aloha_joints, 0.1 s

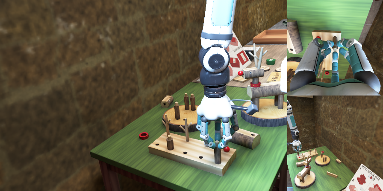R joints -35 32 138 1 10 -4, 329 193 104, 0 0 -100, 79 62 0, 24, tips 0 -20 146, 19 -6 146, 12 16 146, -12 16 147, -19 -6 147. Torso joints 804. Base. Camera 33 832 544, 61 -70 -36, -78 -61 -13
[-0.618, 0.564, 2.405, 0.018, 0.170, -0.066, 0.15, 0.000, -0.020, 0.146, 0.019, -0.006, 0.146, 0.012, 0.016, 0.146, -0.012, 0.016, 0.147, -0.019, -0.006, 0.147, 0.804, 0.000, 0.000, 0.000]

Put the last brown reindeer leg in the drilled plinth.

[-0.616, 0.581, 2.400, 0.020, 0.156, -0.069, 0.15, 0.000, -0.020, 0.146, 0.019, -0.006, 0.147, 0.012, 0.016, 0.146, -0.012, 0.016, 0.147, -0.019, -0.006, 0.146, 0.804, 0.000, 0.000, 0.000]
